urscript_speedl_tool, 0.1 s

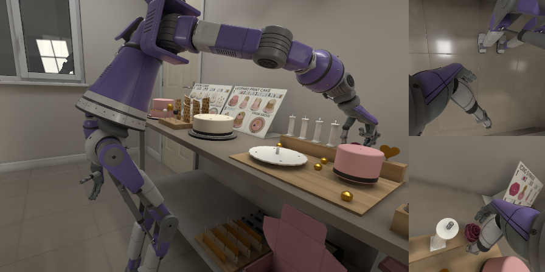R 552 179 754, 0 100 0, 100 0 -7, 64, tips 15 7 124, 23 87 126, 6 86 125, -10 40 66. L -541 545 980, -22 40 -89, -25 -90 -35, 96, tips 15 12 123, 21 -106 124, 4 -106 125, -13 -107 122. Base. Camera 1079, 1 24 97, 100 -6 0

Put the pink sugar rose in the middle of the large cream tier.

speedl(in_tool([-0.003, 0.001, 0.037, 0.00, 0.00, 0.00]), a=5) # right
rq_move(86) # right
set_thumb([0.000, 0.000, 0.000]) # right
set_index([0.000, 0.000, 0.000]) # right
set_middle([0.000, 0.000, 0.000]) # right
set_ring([0.000, 0.000, 0.000]) # right
speedl(in_tool([0.000, 0.000, 0.000, 0.00, 0.00, 0.00]), a=5) # left
rq_move(0) # left
set_thumb([0.000, 0.000, 0.000]) # left
set_index([0.000, 0.000, 0.000]) # left
set_middle([0.000, 0.000, 0.000]) # left
set_ring([0.000, 0.000, 0.000]) # left
set_base([0.000, 0.000, 0.00])
